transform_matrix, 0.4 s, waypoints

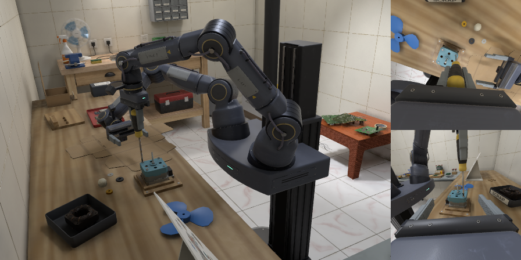R 469 -198 131, -26 96 -7, 97 26 0, 110. L 468 -79 228, 0 0 -100, 32 -95 0, 29. Base. Camera 698 995 640, -36 -85 -38, -91 40 -5
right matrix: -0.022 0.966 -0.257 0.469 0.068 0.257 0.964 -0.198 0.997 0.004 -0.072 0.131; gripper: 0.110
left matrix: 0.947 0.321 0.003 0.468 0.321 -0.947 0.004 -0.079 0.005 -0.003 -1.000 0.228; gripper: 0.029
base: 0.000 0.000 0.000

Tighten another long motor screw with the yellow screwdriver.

right matrix: -0.023 0.966 -0.257 0.469 0.068 0.258 0.964 -0.198 0.997 0.004 -0.071 0.131
left matrix: 0.793 -0.609 0.001 0.467 -0.609 -0.793 -0.001 -0.080 0.001 0.000 -1.000 0.225; gripper: 0.000
